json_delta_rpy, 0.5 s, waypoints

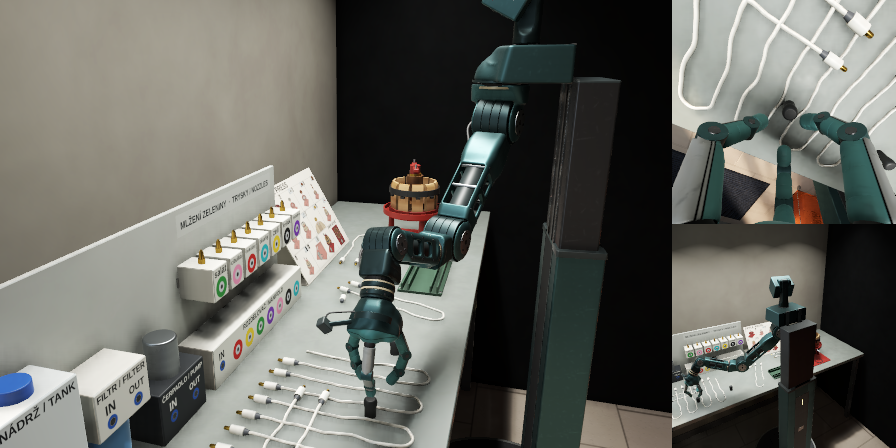R 296 537 82, 0 -1 -100, -8 -100 1, 43, tips 0 -30 153, 26 15 153, -25 15 153. Base. Camera 175 1408 637, 20 -94 -29, -98 -21 -1

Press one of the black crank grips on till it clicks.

{"arm": {"position": {"x": 0.2, "y": 1.3, "z": -13.5}, "rotation": {"roll": 0.7, "pitch": -0.1, "yaw": -0.7}, "thumb": {"thumb_x": 0.0, "thumb_y": -0.5, "thumb_z": 0.1}, "index": {"index_x": 0.6, "index_y": -0.3, "index_z": 0.1}, "middle": {"middle_x": 0.2, "middle_y": -0.2, "middle_z": -0.2}}, "base": {"forward": -0.1, "left": 0.0, "turn_left": 0.0}}
